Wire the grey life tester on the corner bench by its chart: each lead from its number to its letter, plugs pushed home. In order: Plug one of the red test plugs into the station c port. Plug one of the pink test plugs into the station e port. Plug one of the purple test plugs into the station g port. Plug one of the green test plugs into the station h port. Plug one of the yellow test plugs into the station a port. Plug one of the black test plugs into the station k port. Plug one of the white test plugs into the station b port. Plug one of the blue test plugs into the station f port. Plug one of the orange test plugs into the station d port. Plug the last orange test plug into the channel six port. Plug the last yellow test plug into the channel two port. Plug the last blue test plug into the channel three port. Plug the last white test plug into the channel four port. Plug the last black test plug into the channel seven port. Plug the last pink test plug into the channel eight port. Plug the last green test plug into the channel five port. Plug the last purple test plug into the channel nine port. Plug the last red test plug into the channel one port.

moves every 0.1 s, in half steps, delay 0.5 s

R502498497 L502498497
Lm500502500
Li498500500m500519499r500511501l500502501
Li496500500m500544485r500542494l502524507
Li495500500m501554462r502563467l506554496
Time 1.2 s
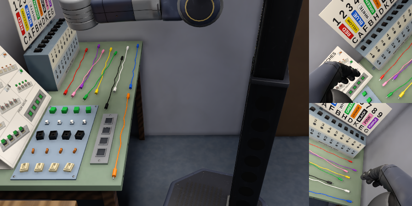C535 R505579611500600500405500532096t515488623i521606624m504606625r487607622l472604602e585581597 L451589526500600500595500468096t515512623i521394624m504394625r487393622l472396602e455554443

Lm502540457r503550448l507560468
Li498500500m502517470l505537455
Lm501504488l501510465
Lm500501494l500500486
Lm500500495r500499495l500499494
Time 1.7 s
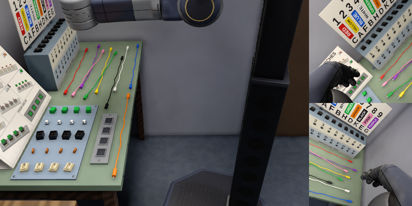C535 R505579611500600500405500532096t515488623i521606624m504606625r487607622l472604602e585581597 L451589526500600500595500468091t515512623i519394624m504417622r487411622l472403606e455554443

Rm500498500
Ri498500500m500481499r500489501l500498501 Lr500500498
Ri496500500m500456485r500458494l502476507 Lr500500499
Ri495500500m502445462r502437467l506446496
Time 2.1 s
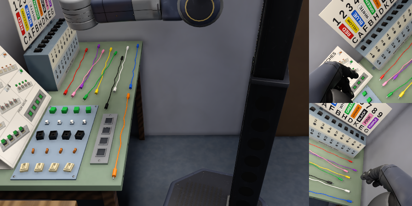C535 R505579611500600500405500532096t515488623i521606624m504606625r487607622l472604602e585581597 L451589526500600500595500468072t515512623i515395624m506456579r490461571l478462564e455554443

Rm502460457r503451448l507440468
Ri498500500m502484470l505463455
Rm501496487l501490465
Rm500499494l500500486
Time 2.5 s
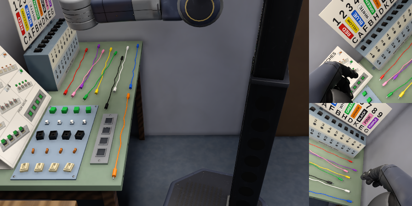C535 R505579611500600500405500532096t515488623i520606624m504593625r487599622l472602604e585581597 L451589526500600500595500468072t515512623i515394624m506456574r490460567l479461560e455554443

Rt500501500i500499500m500500496r500500495l500501494 Lt500499500i500501500
R502506492t500509501i500491501m500500497 L500504488502498501500t500491502i500509502
R505520482501500498500t500514501i500488501 L499512477503494499500t500488501i500512501
R511540469499500497500t500514499i500485495 L497524457503488499500t500486499i500515496
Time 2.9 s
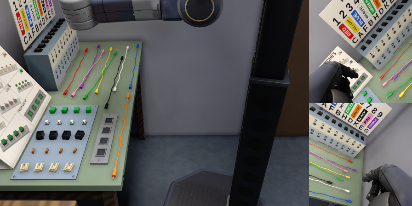C535 R505579611500600500405500532071t515488623i516605624m506544580r490540572l479538570e585581597 L451589526500600500595500468072t515512623i515394624m506456574r490460566l479461560e455554443

R514560455499500495500t500512493i500486489 L494534437503482499500t500489495i500512492
R517578443498500492500t500513485i500486483 L492544417505476499500t500489489i501513483e502530432
R521590436498500492500t501510485i501489488e523562444 L490554405505472499500t501489484i501511486
R523598431498500492500t501511489i501490494e524568429 L489558397505470499500t501490487i501510492
